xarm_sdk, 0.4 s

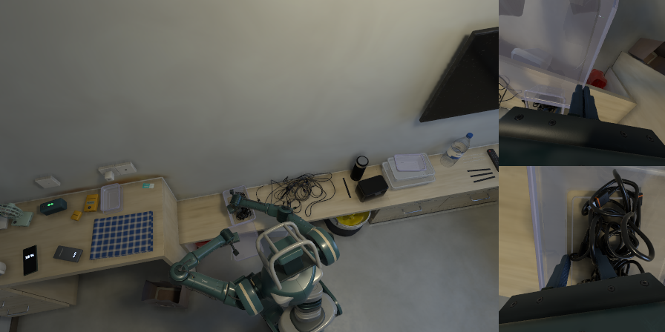R 598 2 26, 18 4 -98, 2 -100 -3, 45. L 375 146 192, 14 -4 -99, 24 97 0, 1. Base. Camera -224 236 1998, 46 -21 -86, -51 -86 -7
right.set_servo_cartesian([598.4, 2.4, 25.8, -178.1, -10.2, 1.1])
right.set_gripper_position(346)
left.set_servo_cartesian([374.7, 146.2, 192.2, -179.9, 8.6, 165.9])
left.set_gripper_position(10)
base.move(0.0, 0.0, 0.0)

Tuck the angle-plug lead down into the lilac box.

right.set_servo_cartesian([597.8, -0.8, 26.0, -178.0, -9.6, 1.0])
right.set_gripper_position(268)
left.set_servo_cartesian([374.9, 146.1, 192.1, -179.8, 8.5, 165.9])
left.set_gripper_position(3)
base.move(0.1, 0.0, 0.0)
